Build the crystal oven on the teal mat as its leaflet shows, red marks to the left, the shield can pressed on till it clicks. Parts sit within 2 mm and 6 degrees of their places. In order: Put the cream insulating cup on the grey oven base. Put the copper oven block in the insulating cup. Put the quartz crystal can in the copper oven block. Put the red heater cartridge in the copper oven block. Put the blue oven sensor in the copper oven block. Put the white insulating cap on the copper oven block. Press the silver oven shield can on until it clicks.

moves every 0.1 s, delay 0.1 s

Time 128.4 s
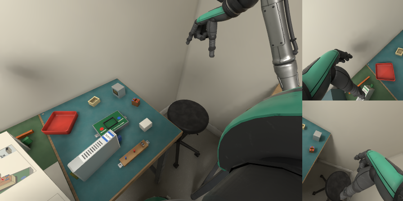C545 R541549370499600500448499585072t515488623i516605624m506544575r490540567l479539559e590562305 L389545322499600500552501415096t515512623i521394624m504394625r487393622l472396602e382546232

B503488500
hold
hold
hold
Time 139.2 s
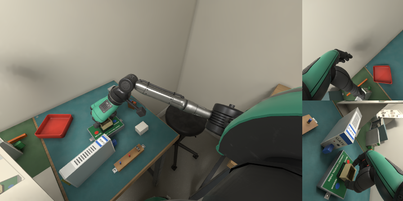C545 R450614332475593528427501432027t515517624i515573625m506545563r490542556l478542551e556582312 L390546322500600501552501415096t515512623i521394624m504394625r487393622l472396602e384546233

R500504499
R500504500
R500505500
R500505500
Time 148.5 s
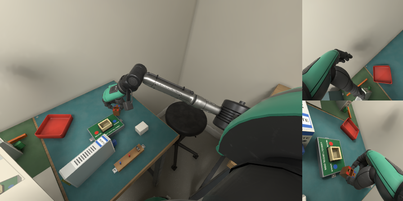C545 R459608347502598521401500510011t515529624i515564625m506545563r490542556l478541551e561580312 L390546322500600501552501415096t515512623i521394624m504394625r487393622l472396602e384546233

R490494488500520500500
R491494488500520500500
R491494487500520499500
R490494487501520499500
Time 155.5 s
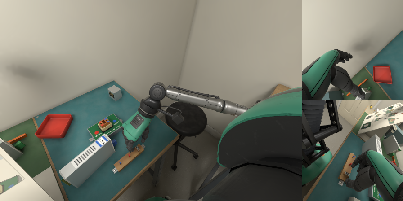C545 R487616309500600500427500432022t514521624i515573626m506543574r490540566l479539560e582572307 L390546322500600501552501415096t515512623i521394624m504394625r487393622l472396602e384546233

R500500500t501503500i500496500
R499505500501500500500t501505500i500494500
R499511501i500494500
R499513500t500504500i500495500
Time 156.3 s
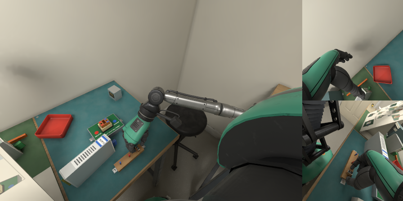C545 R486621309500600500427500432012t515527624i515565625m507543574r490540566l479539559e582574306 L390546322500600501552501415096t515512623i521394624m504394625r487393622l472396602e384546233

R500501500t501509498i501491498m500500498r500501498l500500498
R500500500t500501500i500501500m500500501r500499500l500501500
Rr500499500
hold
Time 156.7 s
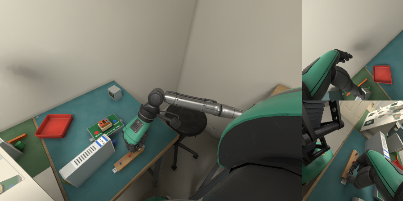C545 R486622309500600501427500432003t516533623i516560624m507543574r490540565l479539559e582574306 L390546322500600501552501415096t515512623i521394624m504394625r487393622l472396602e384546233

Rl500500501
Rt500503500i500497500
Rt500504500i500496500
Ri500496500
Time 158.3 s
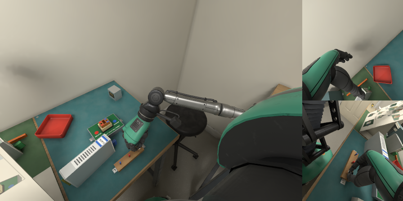C545 R486620309500600501427500432000t515536624i516556625m507543569r490540561l479540556e582574306 L390546322500600501552501415096t515512623i521394624m504394625r487393622l472396602e384546233

R500486500
R500489500
R500494500m500501499r500501499l500501499
hold
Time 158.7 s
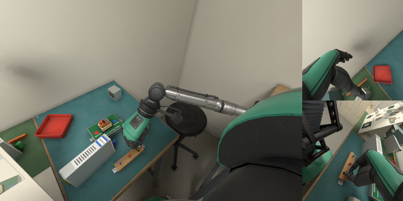C545 R486615309500600501427500432000t515536624i516556625m507544568r490541561l479540555e582572307 L390546322500600501552501415096t515512623i521394624m504394625r487393622l472396602e384546233

hold
R494494504501500499500
R486489509501501499500
R474485516501501499500
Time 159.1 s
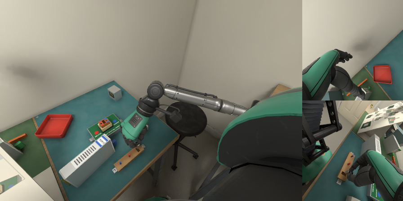C545 R484614310501600501427501432000t515536624i516556625m507544567r490541560l478540554e581573308 L390546322500600501552501415096t515512623i521394624m504394625r487393622l472396602e383546233

R465486522502501499500
R459486526502501498500
R458487526502501498500
R459486526503501498500
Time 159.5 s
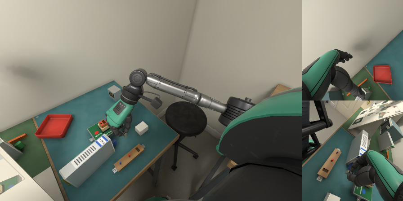C545 R470608319503600503426504433000t515536624i516556625m507544567r490541560l478540554e566576313 L390546322500600501552501415096t515512623i521394624m504394625r487393622l472396602e384546233

R460487526
R462489525503501499500
R466494522
R477500515
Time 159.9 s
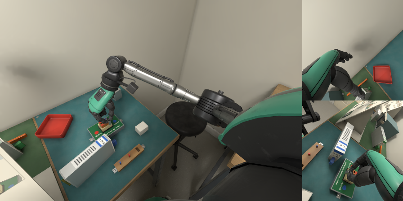C545 R455604330506600506425508434000t515536624i516556625m507544567r490541560l478540554e546575319 L390546322500600501552501415096t515512623i521394624m504394625r487393622l472396602e384546233

R489506508501500500500
R497506502
hold
hold
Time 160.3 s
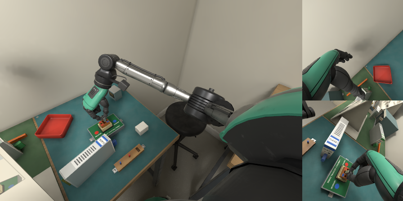C545 R450605333506600506425509434000t515536624i516556625m507544567r490541560l478540554e538573320 L390546322500600501552501415096t515512623i521394624m504394625r487393622l472396602e383546233

hold
R500500500501500500500
R499501500
R498503499501501500500
R498504499
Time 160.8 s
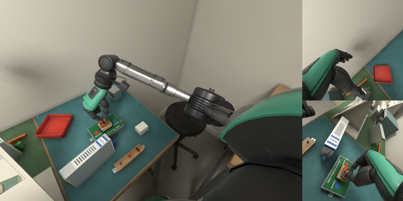C545 R450606333506600507425509434000t515536624i516556625m507544567r490541560l478540554e539574320 L390546322500600501552501415096t515512623i521394624m504394625r487393622l472396602e384546233

R499505498
R500504499
R500504500
R500504500
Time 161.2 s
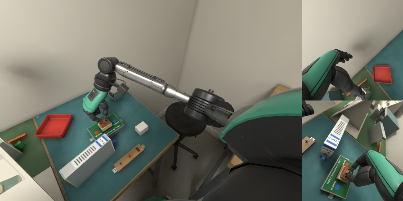C545 R449608332506600508425509435000t515536624i516556625m507544567r490541560l478540554e539574319 L390546322500600501552501415096t515512623i521394624m504394625r487393622l472396602e384546233

R500505500
R500505500
R500504500
hold
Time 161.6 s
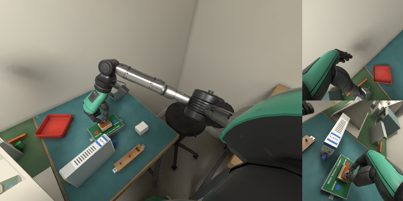C545 R449609332506600508425509435000t515536624i516556625m507544567r490541560l478540554e539575319 L390546322500600501552501415096t515512623i521394624m504394625r487393622l472396602e384546233

Rt501506498i501495499
hold
hold
R501500500500500499500t500504499i500496499
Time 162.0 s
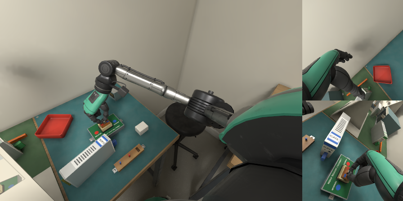C545 R449610332506600508425509435000t515537624i516557626m507544567r490541560l478540554e539575319 L390546322500600501552501415096t515512623i521394624m504394625r487393622l472396602e384546233

R501499500t500501500i500498500
Rt500499500i500500499
Rt500498500i500501500
Rt500498500i500502500
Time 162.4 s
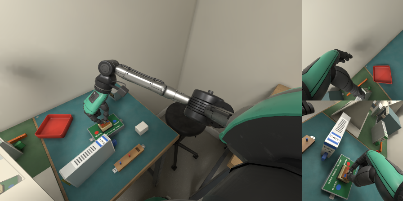C545 R449610332507599508425510435000t515536624i516557626m507544567r490541560l478540554e539575319 L390546322500600501552501415096t515512623i521394624m504394625r487393622l472396602e384546233

Rt500498500i500503500
Rt500495500i499506500m500500501r500500501l500500501
R500498499i499505499m500499503r500499503l500500502
R501492498499501500500m500498504r500499505l500500503
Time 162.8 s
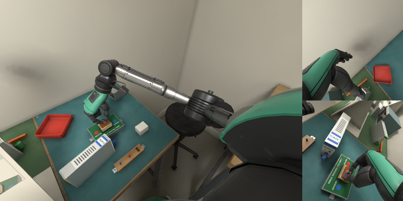C545 R449610332507599508425510435005t515533624i516560626m507544567r490541560l478540554e539575319 L390546322500600501552501415096t515512623i521394624m504394625r487393622l472396602e384546233

R505486495499503500500m500499504l500500502
R518484483497508499500m500500503l500500502
R532486470494513499500r500500502e540505496
R540489463492515499500m499500502e551505492
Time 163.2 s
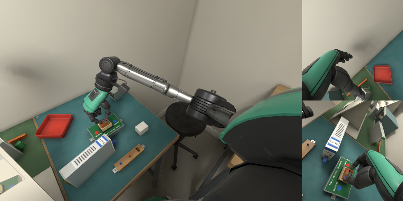C545 R452605329507600505422509439009t515530624i515564625m507543572r490540565l478540557e542575319 L390546322500600501552501415096t515512623i521394624m504394625r487393622l472396602e384546233

R542491461491516499500l501499502
R542494461491516499500
R540501462491516499500l500499501
R533518469491516500500
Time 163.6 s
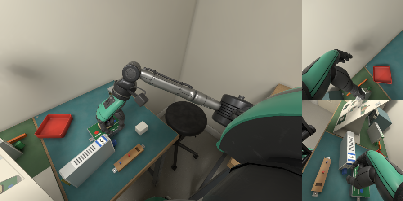C545 R469602314508599493410504456009t515530624i515564625m506543574r490540566l479540559e564576315 L390545322500600501552501415096t515512623i521394624m504394625r487393622l472396602e383546233

R524533477492515500500
R514534488494511500500
R506525495496506500500l501500500
R501514500
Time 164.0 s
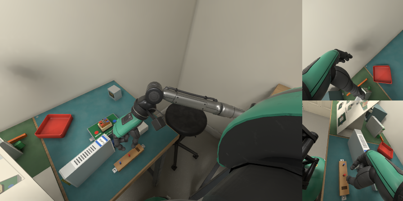C545 R479612304505598481403500475009t515530624i515564625m506543574r490540566l478539560e581575306 L390545322500600501552501415096t515512623i521394624m504394625r487393622l472396602e383546233

hold
hold
hold
hold
hold
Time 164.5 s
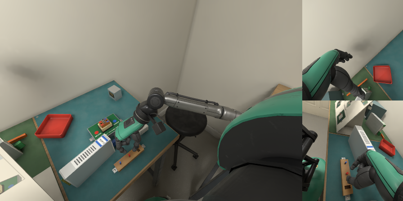C545 R479615304505598480403500477009t515530624i515564625m506543574r490540566l479539560e582575305 L390546322500600501552501415096t515512623i521394624m504394625r487393622l472396602e383546233

R499505497t500502500i500499500
R498509495t501505499i501496499m500501498r500500498l500500498
R498512496t501501500i500499500m500501500r499500500l499500500
R499511499t500504499i500496499m500500499r500500498l500500499
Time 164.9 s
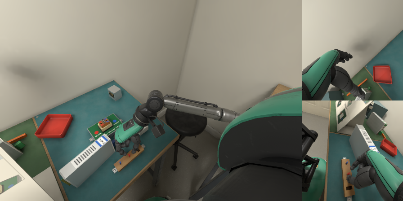C545 R479618302505598480403500477005t515533624i516562625m506544573r490540565l479539558e581577304 L390546322500600501552501415096t515512623i521394624m504394625r487393622l472396602e384546233

R500510500t500499500i499501500m500500501r500500501l500500501
R501507499t500498501i500501501m500500501
Rt500497501
R500501500
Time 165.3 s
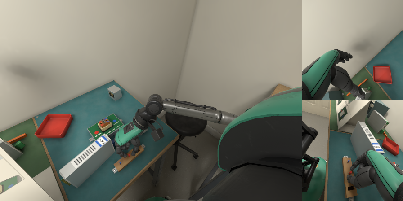C545 R479621302505598479403500477007t515532624i515563625m506543574r490540566l479539559e581577303 L390546322500600501552501415096t515512623i521394624m504394625r487393622l472396602e384546233

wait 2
R500499501t500504500i500496500
Rt500506500i500494500
Rt500506500i500493500
Rt500505500i501493500
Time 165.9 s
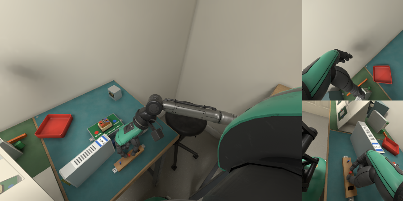C545 R479621302505598480403500477003t515534625i516560626m506544574r490540566l479539559e581577303 L390546322500600501552501415096t515512623i521394624m504394625r487393622l472396602e384546233

Rt500505500i501493500
Rt500502499i501496499
Rt500505498i501493497m500500499r500500499l500500499
Ri501495498m500500497r500500497l500500498
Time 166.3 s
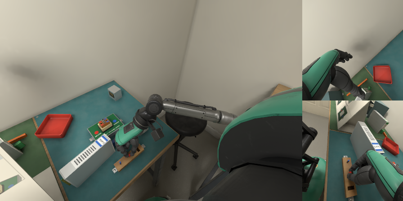C545 R479621302505598480403500477000t515537625i516555626m506544574r490540566l479539559e581577303 L390546322500600501552501415096t515512623i521394624m504394625r487393622l472396602e384546233

Rt501506498i500497498l501500497
Ri500498499m500500497r500500497
R501498500
R501495500m500500498r500501498l500501498
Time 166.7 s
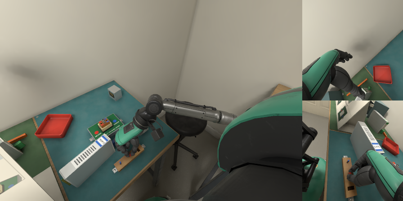C545 R479621302505598480403500477000t515535625i516552626m506544571r490540563l479539557e581577303 L390546322500600501552501415096t515512623i521394624m504394625r487393622l472396602e384546233

R501490501
R500487500
R500487500
R500489500
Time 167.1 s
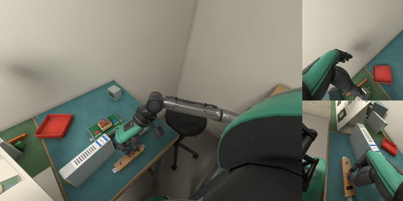C545 R479617302505598480403500477000t515535625i516552626m506544569r490541561l479540555e581576304 L390546322500600501552501415096t515512623i521394624m504394625r487393622l472396602e384546233

R500492500
hold
hold
R500500500
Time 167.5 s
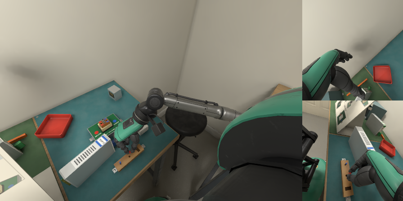C545 R479615303505598480403500477000t515535625i516552626m506544569r490541561l479540555e581576305 L390546322500600501552501415096t515512623i521394624m504394625r487393622l472396602e384546233

R500499500501501500500
R500492500502504500500
R499484501502509500500
R497476503503514500500
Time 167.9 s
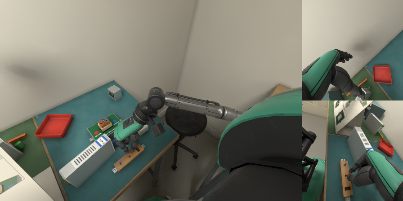C545 R479612303504598481401500483000t515535625i516552626m506544569r490541561l479540555e582574305 L390546322500600501552501415096t515512623i521394624m504394625r487393622l472396602e384546233

R493472506505517500500
R487473511506518500500t502507498i500499499m500500499r499500499
R483478515505519500500
R478485519505519500500
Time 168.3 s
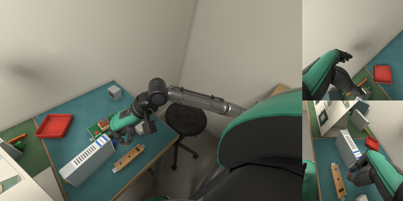C545 R474601307499599487400500508000t516535625i516552626m506544568r490541561l479540555e580574307 L390546322500600501552501415096t515512623i521394624m504394625r487393622l472396602e383546233

R476492521506519499500
R475497522506518498500
R475499522505519498500
R475499522505519498500
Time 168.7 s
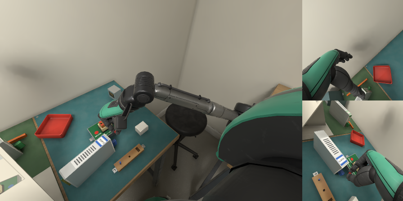C545 R464599316499600494406501534000t516535625i516552626m506544568r490541561l479540555e567580310 L390546322500600501552501415096t515512623i521394624m504394625r487393622l472396602e384546233

R475499522506519498500
R475500523506519497500
R474501523505519497500
R474502522505518497500
